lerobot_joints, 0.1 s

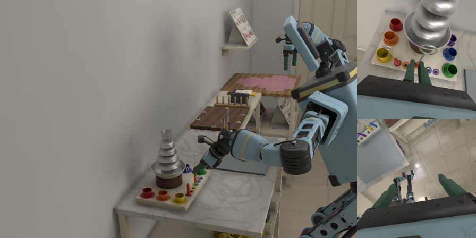R joints 160 58 -91 107 -56 115 -123, 386 -302 1196, 0 1 -100, 0 -100 -1, 110. L joints 136 103 -116 123 51 -52 48, 456 542 911, 66 19 -73, 27 -96 -1, 11. Torso joints 392. Base. Camera -383 1779 1676, 56 -76 -34, -81 -58 -4
{"right_j1.pos": 160.2, "right_j2.pos": 57.6, "right_j3.pos": -91.1, "right_j4.pos": 107.0, "right_j5.pos": -55.7, "right_j6.pos": 114.8, "right_j7.pos": -123.0, "right_grip.pos": 100, "left_j1.pos": 135.7, "left_j2.pos": 103.3, "left_j3.pos": -116.0, "left_j4.pos": 122.7, "left_j5.pos": 50.7, "left_j6.pos": -52.4, "left_j7.pos": 48.4, "left_grip.pos": 10, "t1.pos": 391.6, "forward.pos": 0.0, "left.pos": 0.0, "turn_left.pos": 0.0}

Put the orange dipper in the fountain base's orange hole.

{"right_j1.pos": 160.2, "right_j2.pos": 57.6, "right_j3.pos": -91.1, "right_j4.pos": 106.9, "right_j5.pos": -55.8, "right_j6.pos": 114.8, "right_j7.pos": -123.0, "right_grip.pos": 100, "left_j1.pos": 133.9, "left_j2.pos": 103.9, "left_j3.pos": -116.2, "left_j4.pos": 117.6, "left_j5.pos": 52.1, "left_j6.pos": -47.0, "left_j7.pos": 44.3, "left_grip.pos": 6, "t1.pos": 391.7, "forward.pos": 0.0, "left.pos": 0.0, "turn_left.pos": 0.0}
